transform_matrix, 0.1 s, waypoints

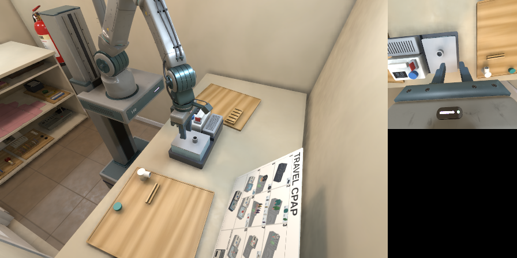R 501 -150 172, 1 0 -100, 1 -100 0, 34. Base. Camera 748 -572 679, -32 63 -71, 90 43 -2
matrix: 1.000 0.009 0.010 0.501 0.009 -1.000 -0.002 -0.150 0.010 0.002 -1.000 0.172; gripper: 0.034
base: 0.000 0.000 0.000

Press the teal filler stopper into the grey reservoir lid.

matrix: 1.000 0.009 0.003 0.465 0.009 -1.000 0.001 -0.238 0.003 -0.001 -1.000 0.141; gripper: 0.038
base: 0.000 0.000 -0.001
